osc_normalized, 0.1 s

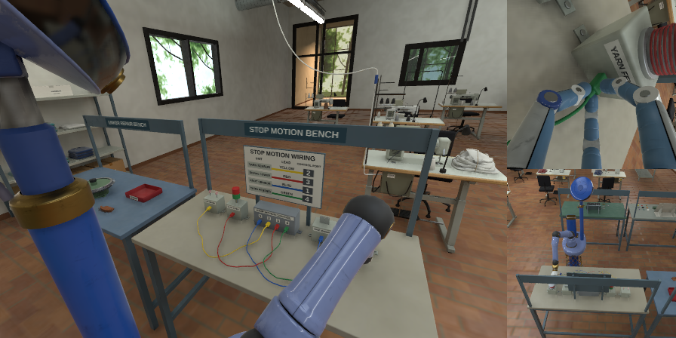R 702 -166 905, 77 -5 -63, 27 -88 39, 11, tips 0 -9 148, 17 10 146, -9 5 148. Base. Camera -153 -104 1604, 84 40 -37, 42 -91 -5

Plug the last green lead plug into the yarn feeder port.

[-0.013, -0.003, 0.000, 0.000, 0.000, 0.000, 0.67, 0.000, -0.050, -0.006, 0.031, 0.012, 0.000, -0.037, 0.025, -0.006, 0.000, 0.000, 0.000]
